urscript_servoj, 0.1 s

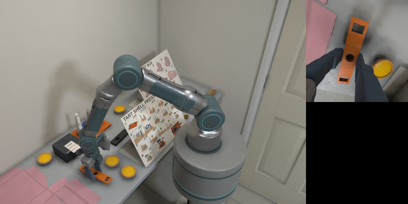R joints -24 50 104 -9 29 -136, 519 193 35, -1 -9 -100, -21 -97 9, 37. Torso joints 310. Base. Camera -8 939 1119, 24 -76 -60, -96 -30 0
servoj([-0.4135, 0.8747, 1.8219, -0.1651, 0.4975, -2.3723])
rq_move(149)
set_torso([0.310])
set_base([0.000, 0.000, 0.0000])

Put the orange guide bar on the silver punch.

servoj([-0.3554, 0.7916, 1.8173, -0.0814, 0.5967, -2.3005])
rq_move(255)
